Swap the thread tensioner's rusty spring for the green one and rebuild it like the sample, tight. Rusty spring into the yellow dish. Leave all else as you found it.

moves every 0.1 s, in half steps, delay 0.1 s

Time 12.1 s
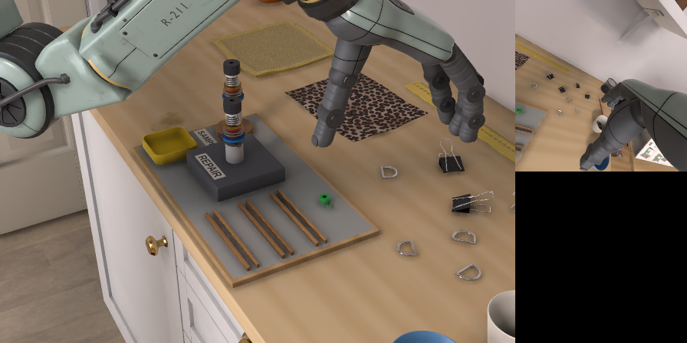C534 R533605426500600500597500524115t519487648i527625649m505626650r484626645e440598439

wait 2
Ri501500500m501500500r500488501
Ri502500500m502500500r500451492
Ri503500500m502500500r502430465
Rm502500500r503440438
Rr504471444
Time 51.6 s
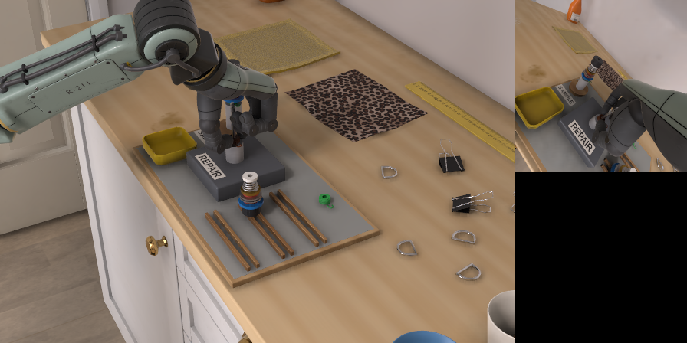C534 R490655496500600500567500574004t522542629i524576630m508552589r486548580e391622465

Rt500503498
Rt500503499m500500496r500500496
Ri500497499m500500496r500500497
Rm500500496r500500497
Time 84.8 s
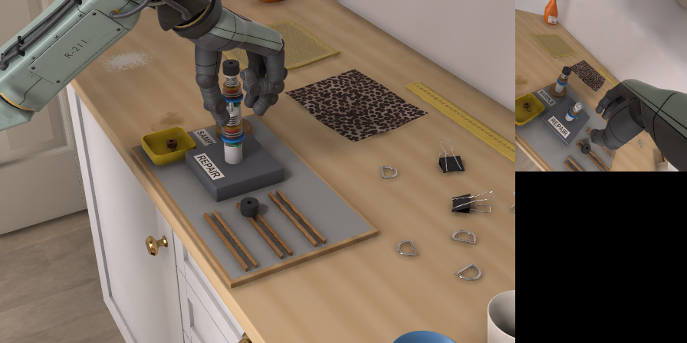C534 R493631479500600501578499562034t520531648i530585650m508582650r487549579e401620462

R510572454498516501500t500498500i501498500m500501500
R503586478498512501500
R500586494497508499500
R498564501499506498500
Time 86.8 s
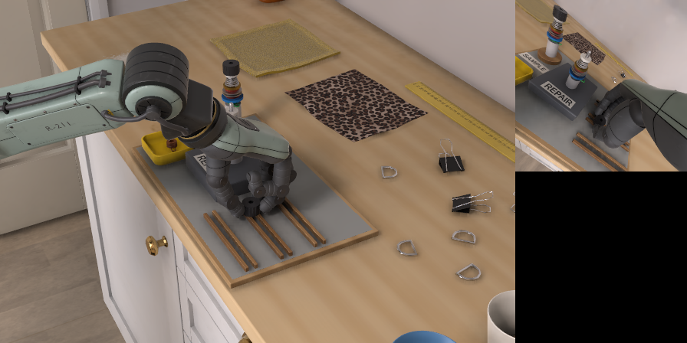C534 R495662470500600500585500552022t520538647i530579649m508578649r487549577e389622462

Rt501506499i500497499m500496499r500500499
Rt502517496i499492498m500491498r500500496
Rt500502501i500497501m500499501r500500501
Rt499494502i500503501
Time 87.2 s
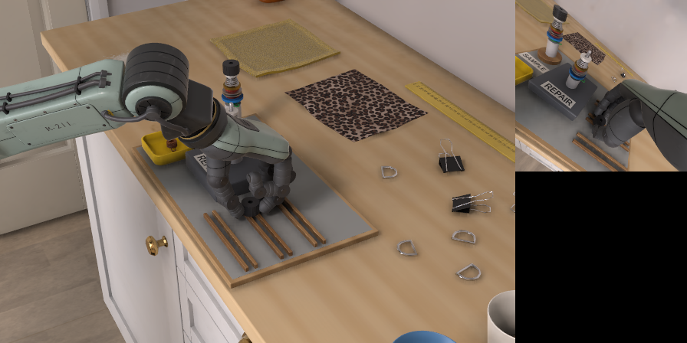C534 R495662470500600500585500552017t520541647i530577649m508576649r487549576e389622462

Rt500501500i500499500m500499500r500500502
Rt501514496i499493498m500492498r500500497
Rt502519494i499490497m500490496
Rr500500496
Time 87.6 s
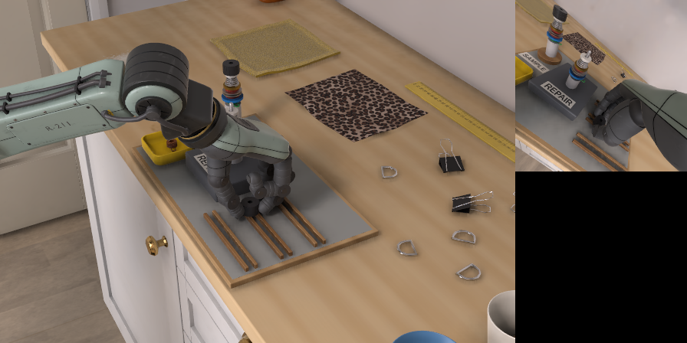C534 R495662470500600500585500552016t520540648i530577650m508575649r487549577e389622462

Rm499492497r500500497
Ri499492498m499493498r500500497
Rt500514496r500501497
Rr500501497
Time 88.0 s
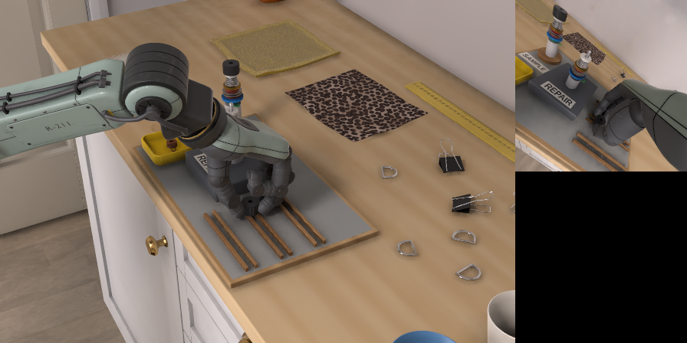C534 R495662470500600500585500552015t521541647i530576649m508574649r487549573e389622462

hold
Rt500515495m500492497r500501497
R500496500
R500486500500496500500
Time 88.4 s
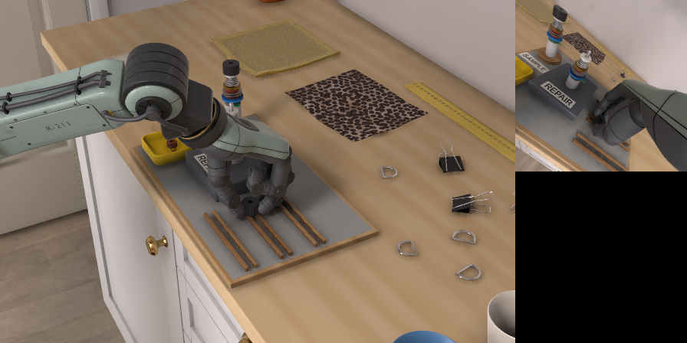C534 R495662470500600500585500552014t521541648i530576649m508574649r486550570e389622462

R500470500500490500500r500501498
R500444500500480500500
R500420500498472501500
R501410502500468500500
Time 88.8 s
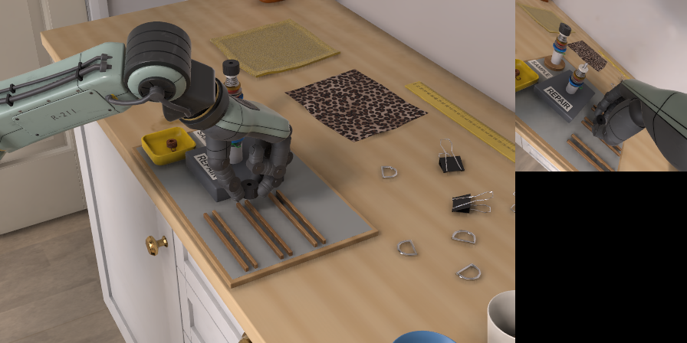C534 R495652471501600500579500562014t521541648i530576649m508574649r486551568e392622461

R501410504501466502500
R498420511501464502500
R496436525501464502500
R493456541501466502500
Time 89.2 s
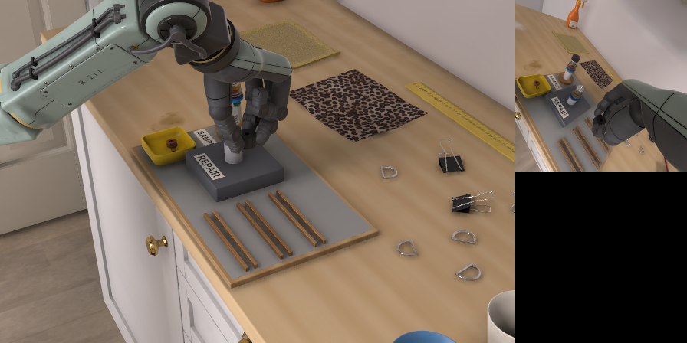C534 R495634472501600500560499580014t521541648i530576649m508574649r486551567e405619459

R488472553501466502500
R485486562501466502500
R486494570500466500500
R486500570500468500500
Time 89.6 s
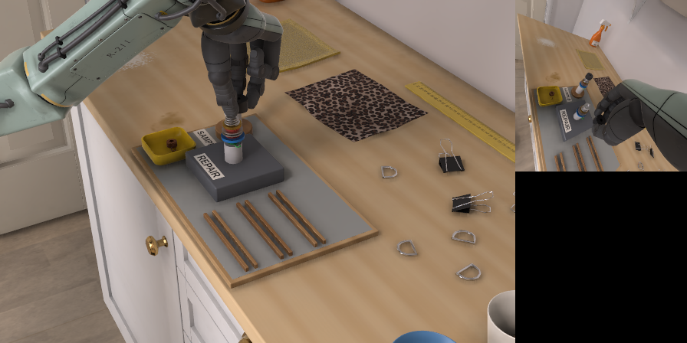C534 R492629485500600500537500593014t521541648i531576649m508574649r486551567e412617460

R487506561501472502500
R492514539503482501500t499514496
R495520516502492499500
R498518505
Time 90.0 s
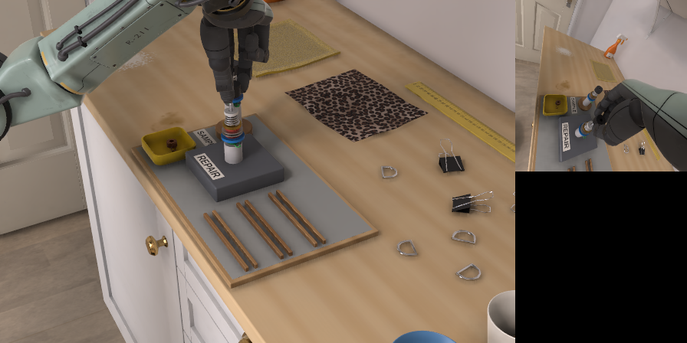C534 R490631496500600500520500598015t520541648i530576649m508574649r486551567e414616464

hold
R500502500
hold
hold
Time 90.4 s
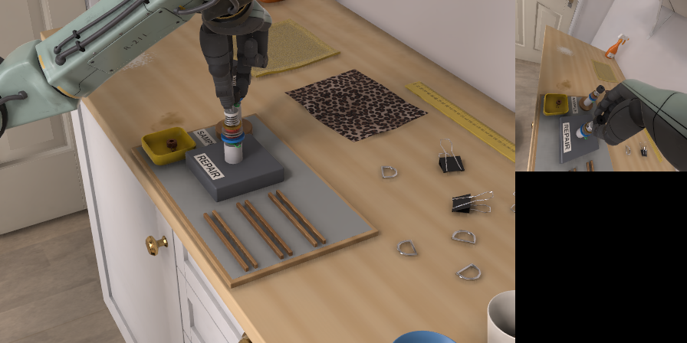C534 R489633496500600500520500598015t520541648i530575649m508574649r486551567e413616464

hold
R499502498
R499506496
R499510496
R500508500
